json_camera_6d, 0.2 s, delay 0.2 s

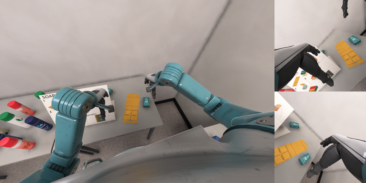R 76 -15 546, 0 62 79, -31 -75 58, 96, tips 15 -12 123, 21 106 124, 4 106 125. L -162 67 458, 0 62 78, 11 78 -62, 96, tips 15 12 123, 21 -106 124, 4 -106 125. Base. Head -18 52. Camera 728, -1 -62 -79
{"right": {"position": [0.076, -0.015, 0.546], "rotation": [-0.951, 0.244, -0.192, -0.311, -0.749, 0.585], "gripper": 0.096, "thumb": [0.015, -0.012, 0.123], "index": [0.021, 0.106, 0.124], "middle": [0.004, 0.106, 0.125]}, "left": {"position": [-0.162, 0.067, 0.458], "rotation": [0.993, -0.088, 0.073, 0.114, 0.780, -0.616], "gripper": 0.096, "thumb": [0.015, 0.012, 0.123], "index": [0.021, -0.106, 0.124], "middle": [0.004, -0.106, 0.125]}, "base": [0.000, 0.000, 0.000], "head": [-0.316, 0.908]}

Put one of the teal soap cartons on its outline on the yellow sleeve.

{"right": {"position": [0.071, -0.015, 0.546], "rotation": [-0.951, 0.247, -0.188, -0.311, -0.748, 0.587], "gripper": 0.096, "thumb": [0.015, -0.012, 0.123], "index": [0.021, 0.106, 0.124], "middle": [0.004, 0.106, 0.125]}, "left": {"position": [-0.168, 0.067, 0.460], "rotation": [0.993, -0.091, 0.069, 0.115, 0.778, -0.618], "gripper": 0.096, "thumb": [0.015, 0.012, 0.123], "index": [0.021, -0.106, 0.124], "middle": [0.004, -0.106, 0.125]}, "base": [0.043, 0.077, 0.140], "head": [-0.316, 0.908]}
